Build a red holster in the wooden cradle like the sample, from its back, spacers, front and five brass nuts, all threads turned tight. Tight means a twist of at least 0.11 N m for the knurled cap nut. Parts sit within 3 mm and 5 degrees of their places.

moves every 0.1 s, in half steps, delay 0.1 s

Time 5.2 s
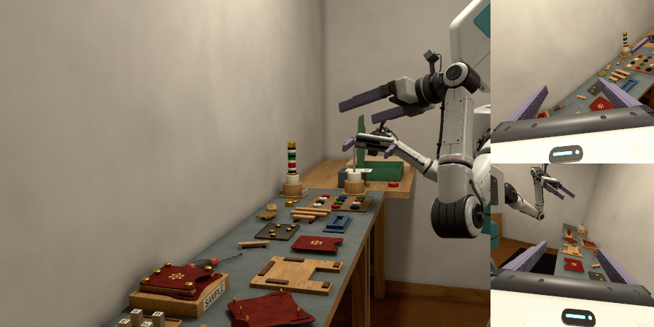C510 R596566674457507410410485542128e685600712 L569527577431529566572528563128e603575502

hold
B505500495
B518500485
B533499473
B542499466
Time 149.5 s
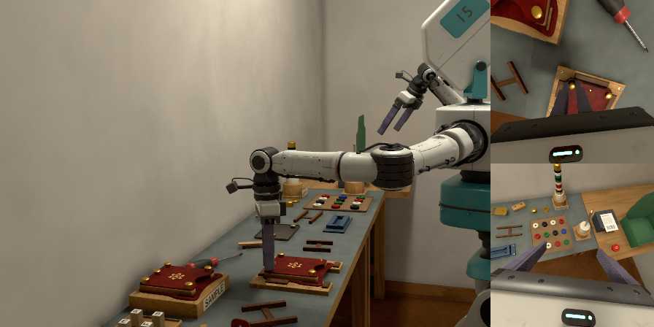C510 R636558750457582538566500575128e717553745 L510619556500600500502500600017e575553519

L500500500500608500500
L500500500500608500500
L500500500500608500500e499494499
L500500500500608500500
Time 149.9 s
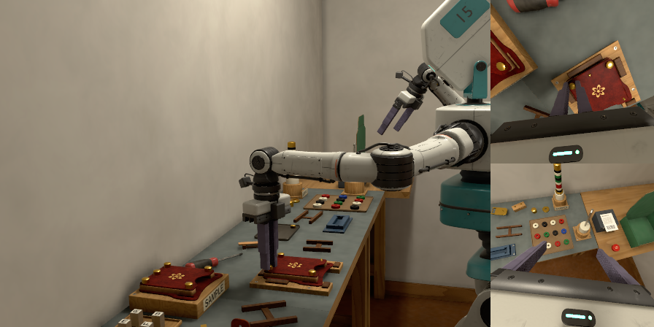C510 R636558750457582538566500575128e717553745 L510619556500600500575500566017e575553519

L500500500500608500500
L500500500500610500500
L500500500500610500500
L500500500500608500500
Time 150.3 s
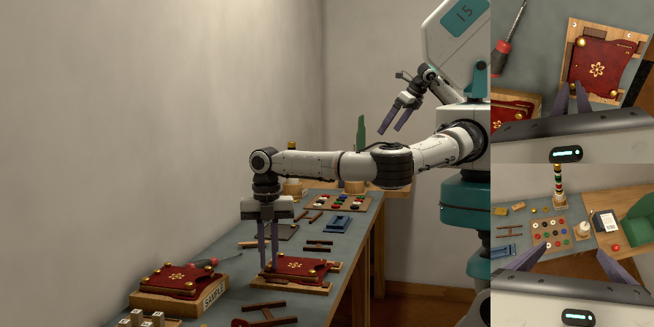C510 R636558750457582538566500575128e717553745 L510619556500600500599500488017e575552519

L500500500500608500500
L500500500500608500500
L500500500501608501500
L500500500501608501500
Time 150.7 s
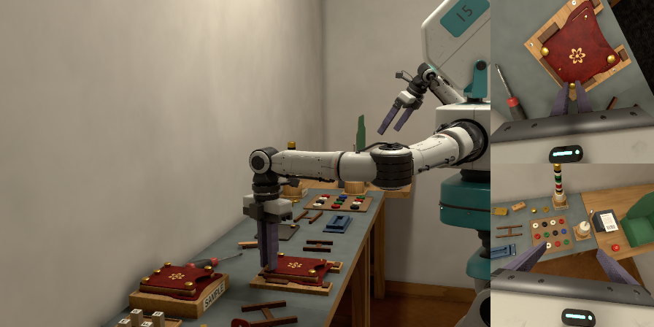C510 R636558750457582538566500575128e717553745 L510619556500600500558500418017e574552519

L500500500500608500500
L500500500500608500500
L500500500501600501500
L500500500500562500500
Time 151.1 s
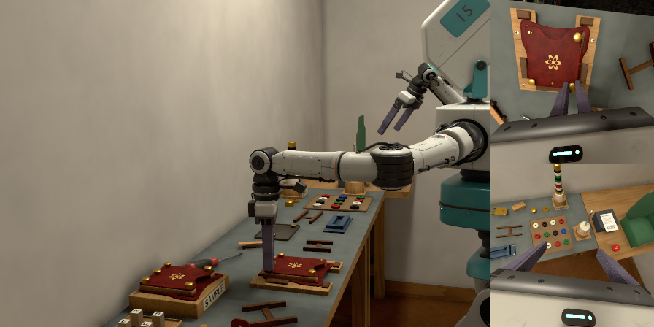C510 R636558750457582538566500575128e717553745 L510619556500600500479500402017e575552519

L500500500500522500500
hold
hold
L500500500500502500510
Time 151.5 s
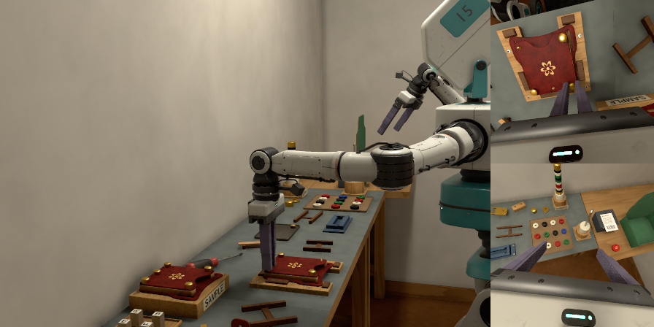C510 R636558750457582538566500575128e717553745 L510619556500600500462500408017e575552519

L500500500500496500500
L500500500500456500500
L500500500500412500500
L500500500500394500500
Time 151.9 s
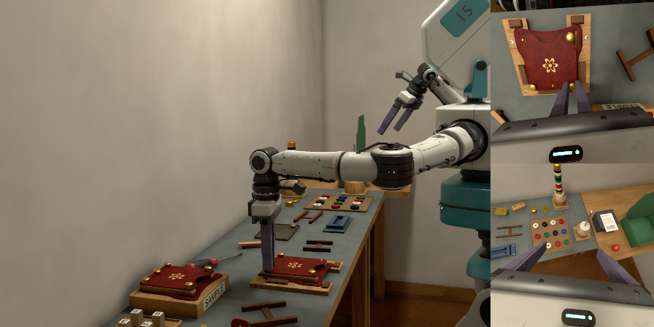C510 R636558750457582538566500575128e717553745 L510619556500600500484500401020e575552519

L500500500500392500500
L500500500500392500500
L500500500500392500500
L500500500500392500500
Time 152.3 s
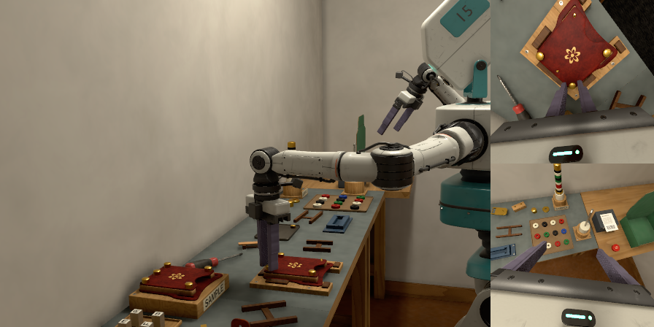C510 R636558750457582538566500575128e717553745 L510619556500600499562500422027e575552519

L500500500501392499500
L500500500501392499500
L500500500500392500500
L500502500500392500500
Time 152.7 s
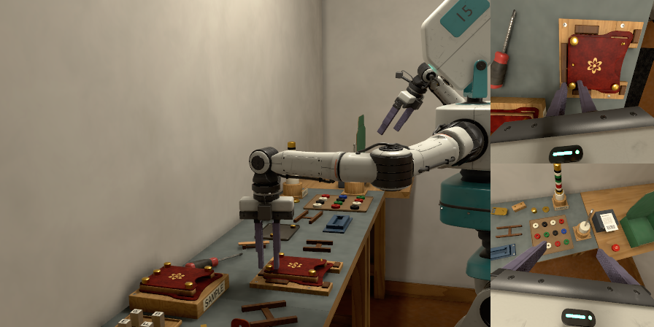C510 R636558750457582538566500575128e717553745 L510619556500600500600500493027e575553519

L500502500500390500500
L500500500500390500500e501492496
L500500500500392500500
L500498500500392500500
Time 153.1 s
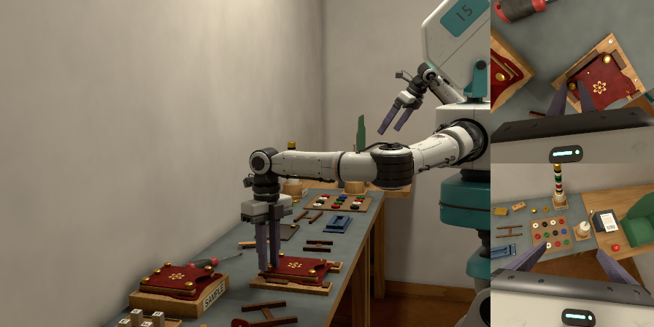C510 R636558750457582538566500575128e717553745 L510620556500600500571500570027e575552519

L500500500500392500500
L500500500500392500500
L500500500500392500500
L500500500500392500500
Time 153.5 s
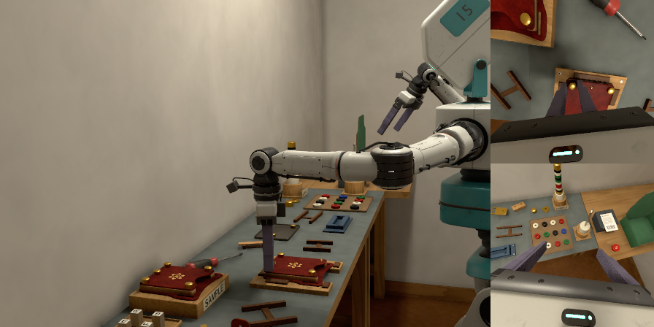C510 R636558750457582538566500575128e718553745 L510620556500600500496500600027e575552519

L500500500500392500500
L500500500500392500500
L500500500500392500500
L500500500500392500500
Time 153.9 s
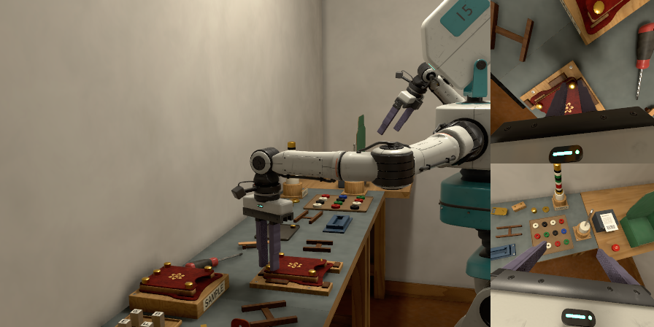C510 R636558750457582538566500575128e718553745 L510620556499600500423500564027e575552519

L500500500501390499500
L500500500501390499500
L500500500499392499500
L500500500499392499500
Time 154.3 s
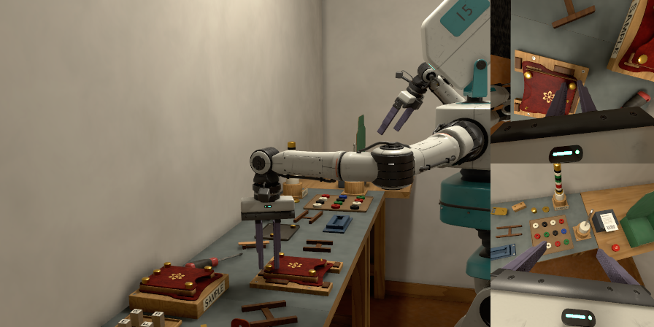C510 R636558750457582538566500575128e718553745 L510619556500600500401500486027e575552519

L500500500500400500500
L500500500500438500500
hold
hold
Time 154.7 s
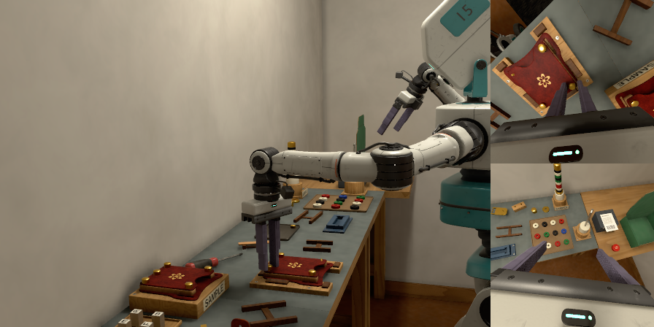C510 R636558750457582538566500575128e718553745 L510620556500600499426499433027e575552519

hold
L501500501500502500480
L500500500500510500500
L500500500500548500500
L500500500500588500500
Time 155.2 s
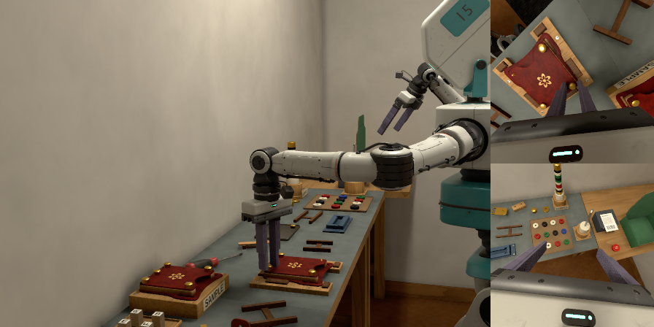C510 R636558750457582538566500575128e718553745 L510619556500600499423499436027e575552519

L500502500500604500500
L500500500500608500500
L500500500500608500500
L500502500500608500500
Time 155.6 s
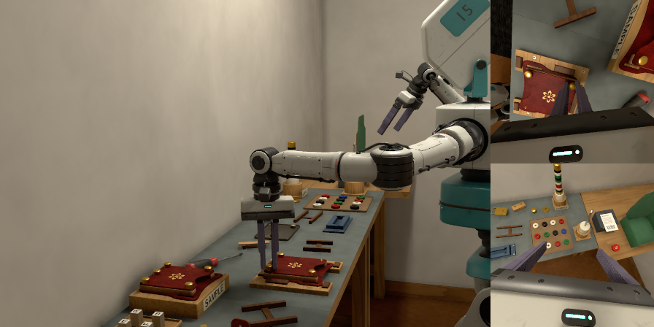C510 R636558750457582538566500575128e718553745 L510619556500600499400500505017e575553519

L500500500500608500500
L500500500500608500500
L500500500500608500500
L500500500500608500500
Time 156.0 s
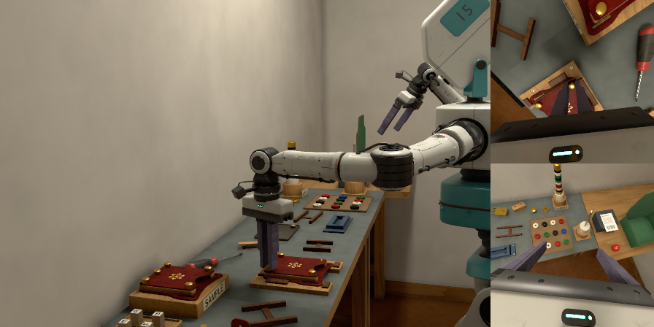C510 R636558750457582538566500575128e718553745 L510620556500600500436500577017e575553519

L500500500500608500500
L500500500500608500500
L500500500500608500500
L500500500500608500500
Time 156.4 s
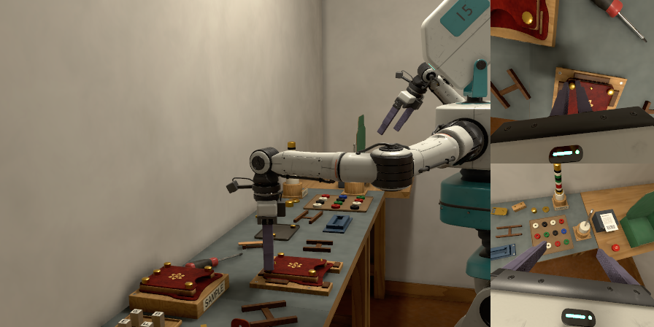C510 R636558750457582538566500575128e718553745 L510620556500600500514500599017e575553519

L500500500500608500500
L500500500500608500500
L500500500500608500500
L500500500500608500500
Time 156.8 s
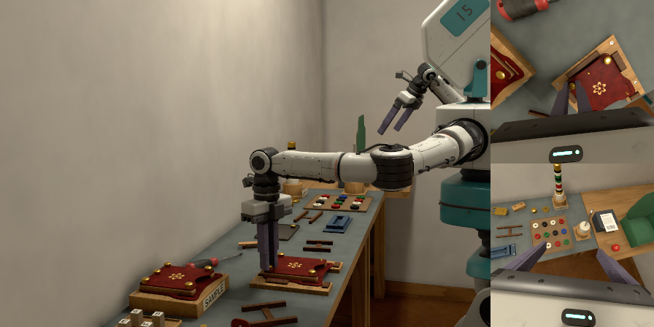C510 R636558750457582538566500575128e718553745 L510620556500600500583500556017e575553519

L500500500500606500500
L500500500500606500500
L500500500500608500500
L500500500500608500500
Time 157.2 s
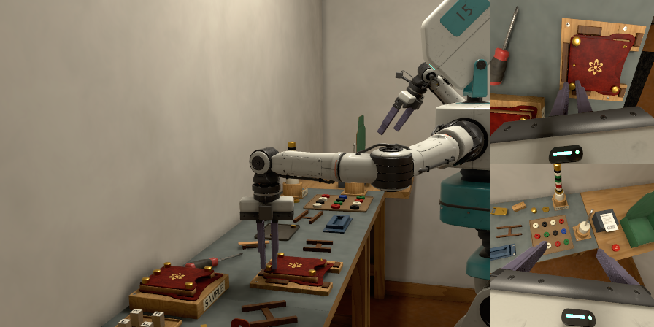C510 R636558750457582538566500575128e718553745 L510620556500600500597500478017e575553519

L500500500500608500500
L500500500500608500500
L500500500500608500500
L500500500500608500500
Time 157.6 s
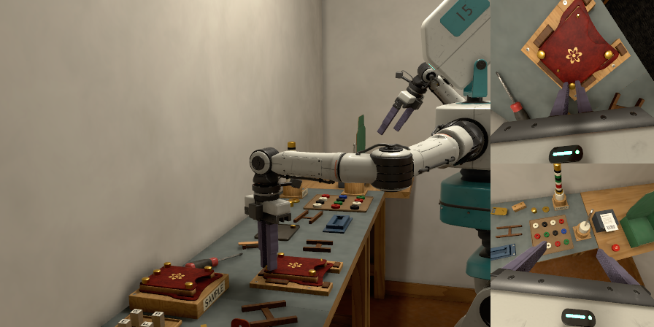C510 R636558750457582538566500575128e718553745 L510620556500600499549499413017e575553519

L500500500500608500500
L500500500500600500500
L500500500500562500500
L500500500500522500500
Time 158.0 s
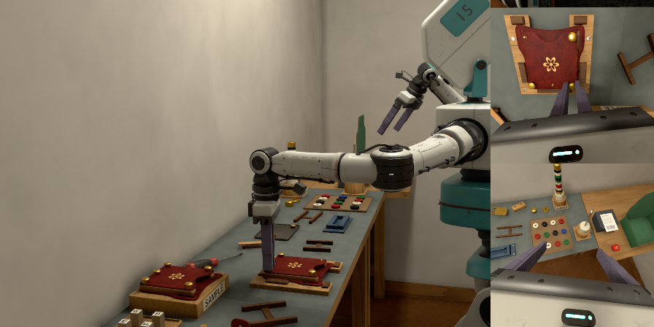C510 R636558750457582538566500575128e718553745 L510620556500600499471499404017e575553519

hold
hold
L500500500500500500510
L500500500500494500500
L500500500500456500500
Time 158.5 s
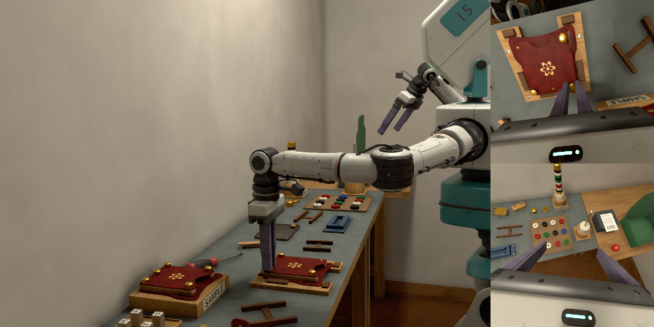C510 R636558750457582538566500575128e718553745 L510620556500600499461499408017e575553519

L500500500500414500500
L500500500500396500500
L500500500500392500500
L500500500500390500500
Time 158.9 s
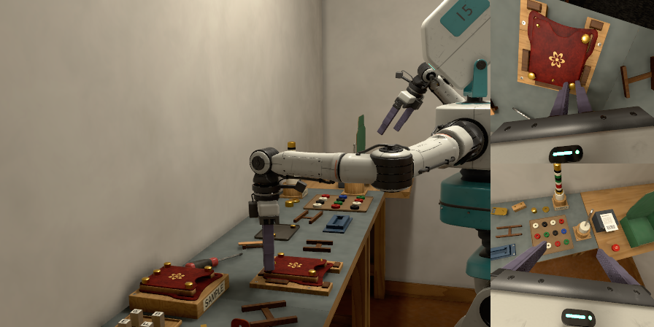C510 R636558750457582538566500575128e718553745 L510620556500600499515499401017e575553519

L500500500500390500500
L500500500500392500500e500492497
L500500500500392500500
L500500500501392501500
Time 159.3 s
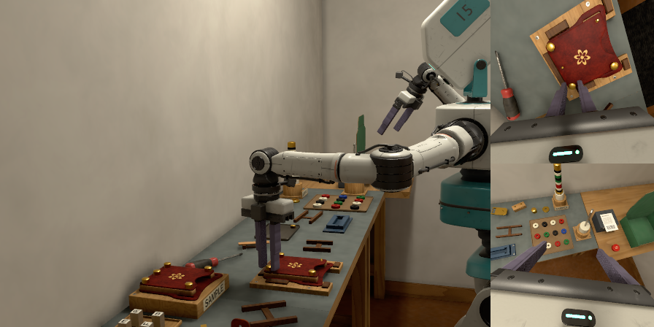C510 R636558750457582538566500575128e718552745 L510620556500600499583499445027e574553519

L500502500500392500500
L500500500500392500500
L501500501500392500500
L500500500500392500500
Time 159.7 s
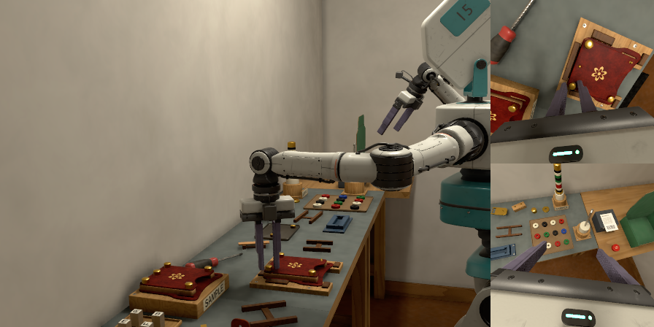C510 R636558750457582538566500575128e718552745 L510620556500600499597500525027e575553519

L500500500500392500500
L500500500500392500500
L500500500500392500500
L500500500500390500500
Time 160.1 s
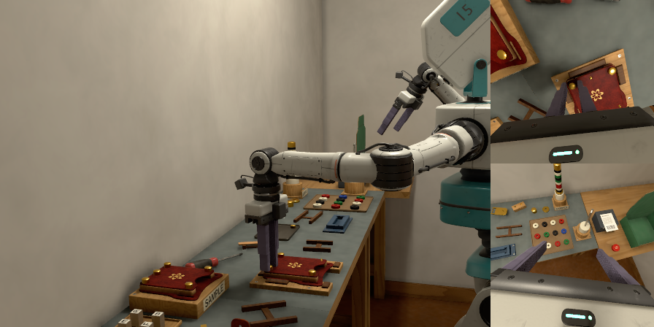C510 R636558750457582538566500575128e718552745 L510620556500600499547500588027e575553519

L500500500500390500500
L500500500500392500500
L500500500500392500500
L500500500500392500500
